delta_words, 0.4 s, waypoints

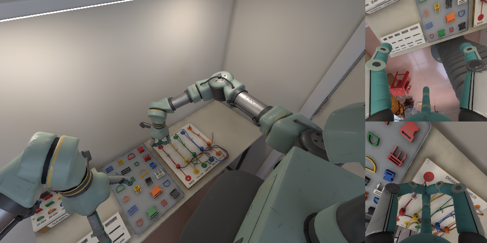R -120 714 515, -6 100 2, 71 3 70, 0, tips 0 -10 133, 8 4 132, -4 3 133. L -207 467 135, 0 100 0, 62 0 78, 142, tips 0 82 147, 71 -41 147, -71 -41 147. Base. Camera 1537, 0 73 69, 100 1 0

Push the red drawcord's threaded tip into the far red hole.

R left 1 away 1 tipaway 0 open 1t500504498i497499498m505496496 L right 0 B500500500
